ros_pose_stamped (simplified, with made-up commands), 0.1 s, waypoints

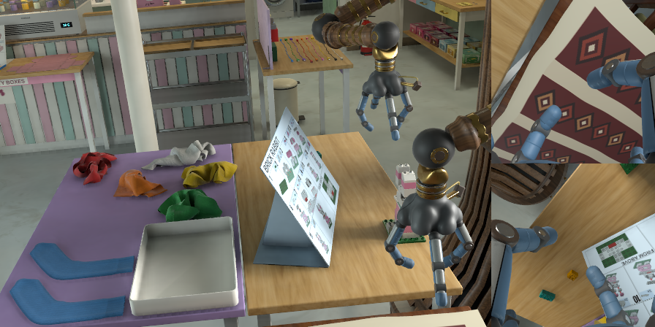R 371 84 255, 0 0 -100, 100 -5 0, 62, tips 0 -41 179, 146 0 157, 0 41 179, -145 0 159. L 451 706 158, 0 0 -100, -99 15 0, 53, tips 0 36 166, 146 0 158, 0 -36 166, -146 0 158. Base. Camera 858 1739 909, -2 -91 -41, -99 6 -8
right_pose: {position: {x: 0.3715, y: 0.0838, z: 0.2547}, orientation: {x: -0.724, y: -0.690, z: 0.000, w: 0.001}}
right_gripper: {position: 0.0618}
right_thumb: {thumb_x: 0.0000, thumb_y: -0.0406, thumb_z: 0.1791}
right_index: {index_x: 0.1461, index_y: 0.0000, index_z: 0.1575}
right_middle: {middle_x: -0.0005, middle_y: 0.0407, middle_z: 0.1785}
right_ring: {ring_x: -0.1447, ring_y: 0.0000, ring_z: 0.1588}
left_pose: {position: {x: 0.4515, y: 0.7060, z: 0.1581}, orientation: {x: 0.650, y: -0.760, z: -0.001, w: 0.001}}
left_gripper: {position: 0.0527}
left_thumb: {thumb_x: 0.0000, thumb_y: 0.0362, thumb_z: 0.1661}
left_index: {index_x: 0.1457, index_y: 0.0000, index_z: 0.1577}
left_middle: {middle_x: 0.0001, middle_y: -0.0361, middle_z: 0.1662}
left_ring: {ring_x: -0.1456, ring_y: 0.0000, ring_z: 0.1576}
base: {forward: 0.0000, left: 0.0000, turn_left: 0.000}

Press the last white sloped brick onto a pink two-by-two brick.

right_pose: {position: {x: 0.3707, y: 0.0815, z: 0.2549}, orientation: {x: -0.727, y: -0.687, z: -0.001, w: 0.002}}
right_gripper: {position: 0.0619}
right_index: {index_x: 0.1456, index_y: 0.0000, index_z: 0.1576}
right_middle: {middle_x: -0.0005, middle_y: 0.0409, middle_z: 0.1785}
right_ring: {ring_x: -0.1466, ring_y: 0.0000, ring_z: 0.1575}
left_pose: {position: {x: 0.4513, y: 0.7058, z: 0.1581}, orientation: {x: 0.650, y: -0.760, z: -0.001, w: 0.001}}
left_gripper: {position: 0.0525}
left_thumb: {thumb_x: 0.0000, thumb_y: 0.0364, thumb_z: 0.1661}
left_index: {index_x: 0.1459, index_y: 0.0000, index_z: 0.1581}
left_middle: {middle_x: 0.0001, middle_y: -0.0364, middle_z: 0.1657}
left_ring: {ring_x: -0.1461, ring_y: 0.0000, ring_z: 0.1583}
base: {forward: -0.0003, left: -0.0003, turn_left: 0.000}
